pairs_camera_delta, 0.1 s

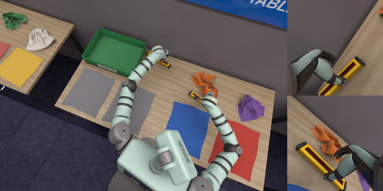R 430 24 1111, 0 34 94, 63 -73 26, 58, tips 13 4 105, 18 74 105, 3 75 105. L 159 -285 1220, 0 34 94, -58 76 -28, 58, tips 13 -4 105, 18 -74 106, 3 -74 105. Base. Camera 1122, 0 -34 -94

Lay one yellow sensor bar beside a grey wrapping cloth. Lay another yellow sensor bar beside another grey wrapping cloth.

R: position x=+0 y=+1 z=+3 rotation rx=-0.1 ry=+0.2 rz=+0.5 grip=-1 thumb thumb_x=+0 thumb_y=+1 thumb_z=+0 index index_x=+0 index_y=+1 index_z=+0 middle middle_x=+0 middle_y=+0 middle_z=+0 | L: position x=-19 y=-9 z=+6 grip=+1 thumb thumb_x=+0 thumb_y=+0 thumb_z=+0 middle middle_x=+0 middle_y=+0 middle_z=+0 | base forward=+0 left=+0 turn_left=+0.0
